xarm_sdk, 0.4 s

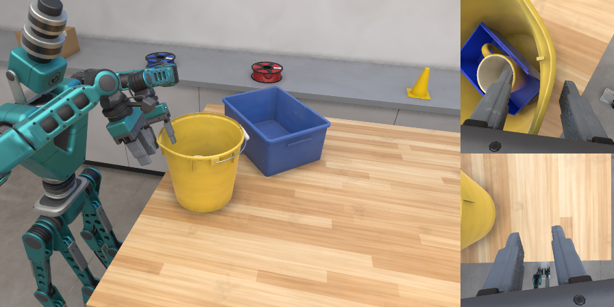R 471 -172 352, 38 5 -93, 13 -99 0, 33. L 414 61 232, 39 -24 -89, -91 -23 -34, 54. Camera 829 -829 871, -17 80 -58, 98 22 1
right.set_servo_cartesian([471.2, -172.1, 352.0, 179.8, -22.3, 7.6])
right.set_gripper_position(301)
left.set_servo_cartesian([414.4, 60.7, 231.8, -159.3, -17.8, -82.2])
left.set_gripper_position(484)

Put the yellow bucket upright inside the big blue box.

right.set_servo_cartesian([471.1, -172.2, 352.0, 179.8, -22.3, 7.6])
left.set_servo_cartesian([414.4, 60.7, 231.9, -159.3, -17.8, -82.3])
left.set_gripper_position(111)
